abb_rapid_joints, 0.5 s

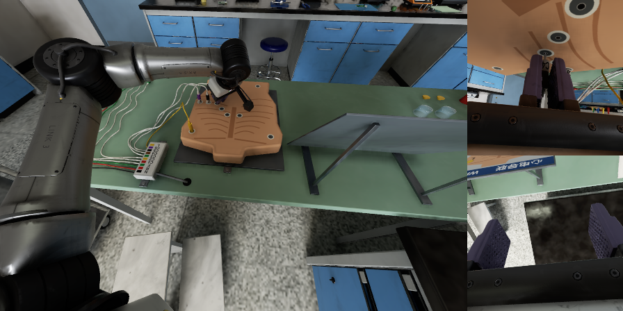R joints 127 41 -82 50 -80 108 -14, 584 -398 399, 37 21 -91, 50 -87 0, 94. L joints 114 43 -112 90 -100 99 -64, 597 350 87, 15 48 -86, -96 28 0, 11. Torso joints 91. Camera 220 39 429, 47 31 -83, 55 -84 0
T_ROB_R: MoveAbsJ [126.9,40.7,-81.9,50.1,-79.9,108.4,-13.7], vmax, fine, tool0;
T_ROB_R: g_MoveTo 94.0;
T_ROB_L: MoveAbsJ [113.6,42.8,-111.7,90.3,-100.1,98.6,-63.7], vmax, fine, tool0;
T_ROB_L: g_MoveTo 11.1;
Set_torso [91.0];

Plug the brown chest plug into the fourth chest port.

T_ROB_R: MoveAbsJ [126.9,40.9,-81.8,50.3,-79.9,108.5,-13.6], vmax, fine, tool0;
T_ROB_L: MoveAbsJ [112.0,43.2,-112.1,91.6,-100.8,97.6,-62.2], vmax, fine, tool0;
T_ROB_L: g_MoveTo 0.0;
